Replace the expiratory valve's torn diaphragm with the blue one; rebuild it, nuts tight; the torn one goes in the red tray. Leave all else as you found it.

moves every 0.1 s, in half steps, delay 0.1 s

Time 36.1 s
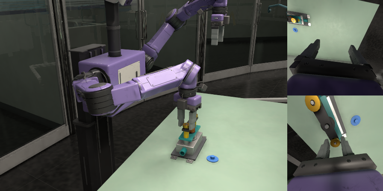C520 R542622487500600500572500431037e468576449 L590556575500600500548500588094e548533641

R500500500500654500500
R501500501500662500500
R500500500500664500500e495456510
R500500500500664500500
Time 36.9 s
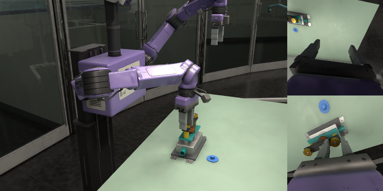C520 R542622487500600500429500430037e466563452 L590556575500600500548500588094e548533641

R500498500500664500500e498452521
R499498499500666500500
R500500500500666500500
R499500499500666500500e498450527
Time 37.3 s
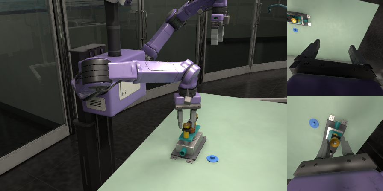C520 R542622487500600500400500506037e466556455 L590556575500600500548500588094e548533641

R500500500500664500500
R500500500500664500500
R500500500500664500500e500446538
R500498500500664500500
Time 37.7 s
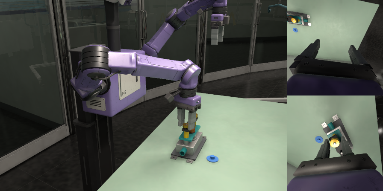C520 R542622487500600500438500578037e466548459 L590556575500600500548500588094e548533641

R499498499500664500500
R499498499500664500500e503444552
R500500497500664500500
R501500499500664500500e505448561
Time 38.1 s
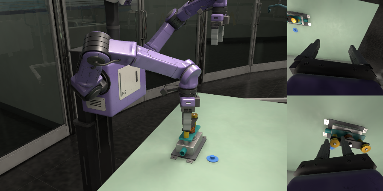C520 R542622487500600500517500599037e466540466 L590556575500600500548500588094e548533641

R501500499500664500500
R500498500500664500500e509448574
R500498500500664500500
R499498499499664499500e513454581
